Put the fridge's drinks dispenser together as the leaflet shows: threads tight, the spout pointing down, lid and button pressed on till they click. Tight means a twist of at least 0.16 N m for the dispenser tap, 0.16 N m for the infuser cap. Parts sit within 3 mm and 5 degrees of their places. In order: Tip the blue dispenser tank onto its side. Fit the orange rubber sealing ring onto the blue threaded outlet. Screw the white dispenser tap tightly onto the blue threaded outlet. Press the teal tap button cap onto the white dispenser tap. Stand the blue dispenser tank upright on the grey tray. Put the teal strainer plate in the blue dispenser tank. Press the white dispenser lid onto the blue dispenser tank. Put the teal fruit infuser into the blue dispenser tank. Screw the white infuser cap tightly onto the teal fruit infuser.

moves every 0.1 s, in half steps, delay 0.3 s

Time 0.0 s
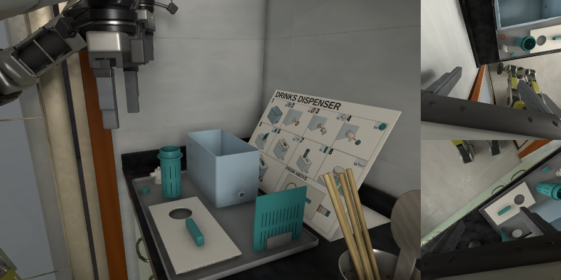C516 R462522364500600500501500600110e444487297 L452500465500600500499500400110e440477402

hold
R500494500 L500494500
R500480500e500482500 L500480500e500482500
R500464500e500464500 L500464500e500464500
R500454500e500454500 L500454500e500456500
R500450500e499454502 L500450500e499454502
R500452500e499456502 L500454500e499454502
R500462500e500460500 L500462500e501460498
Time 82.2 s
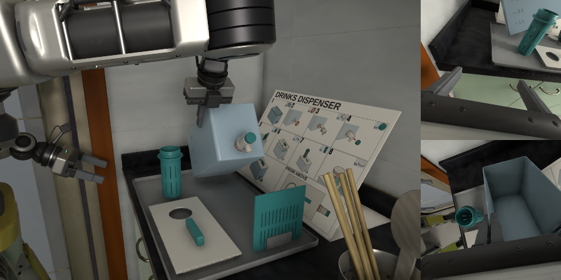C516 R493543428478583552594503534003e504491328 L420579443586545524527500404110e313538393

R508552490536500511500
R506540494523500506500
R504528495513500500500
R501512498
R500504500503500499500
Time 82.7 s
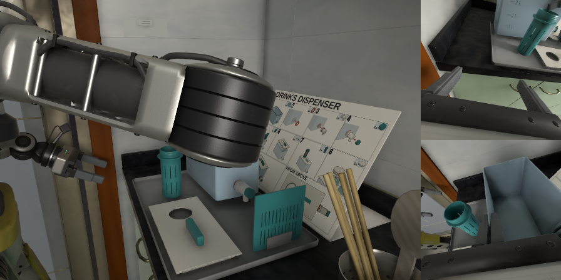C516 R494558425467552578592502538003e499512313 L420579443586545524527500404110e313538392

R500502500
hold
hold
R497500501500500500531
hold
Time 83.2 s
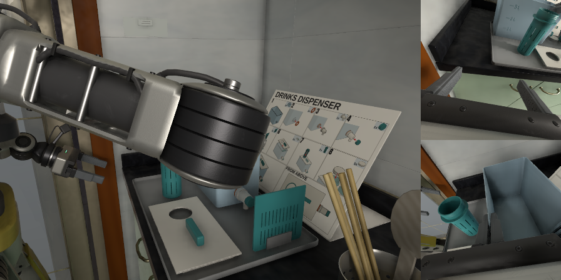C516 R494560425467550580592500538003e498514313 L420579443586545524527500404110e313538392

R500502500
R501502498
R501500498
R501488496
R503472491
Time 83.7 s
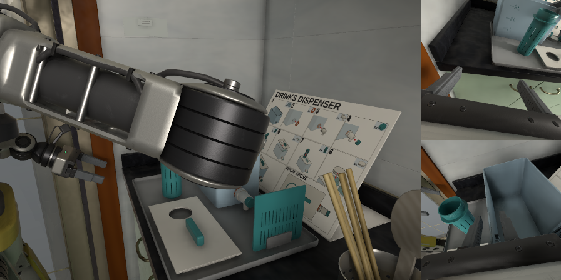C516 R494560425467550580592500538034e498514313 L420579443586545524527500404110e313538392

R509454480498496493500
R518446468496490482500
R533460448489478460500
R548482430482464443500e498452476
R556496420478452437500
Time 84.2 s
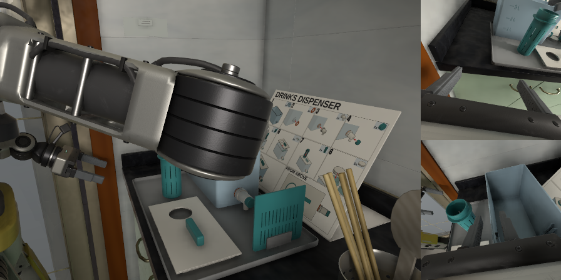C516 R497551421468554578591494541034e498509309 L420579443586545524527500404110e313538392

R560504415474446435496
R563508414473442439500
R563508414471438445500
R561508414467434450500
R561512414465432456500
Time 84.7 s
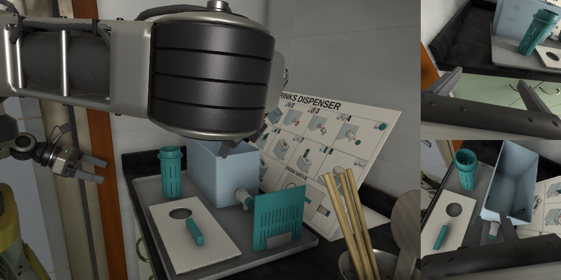C516 R512549399479583552550464579030e497500304 L420579443586545524527500404110e313539392

R558522415463430461500
R554532422462432469500
R543530441470446478500e506494513
R529522461477462487500
R513512481488480493500
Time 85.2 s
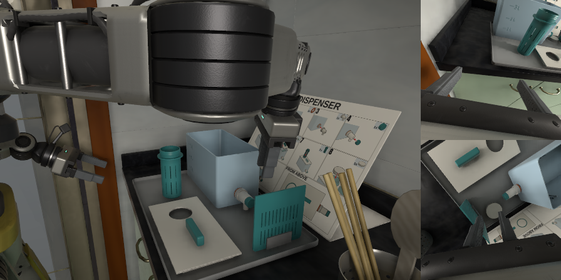C516 R528554376494599513480486597030e498497305 L420579443586545524527500404110e313539392

R502506494
hold
hold
R501524504498500499500
R502548507496498499500
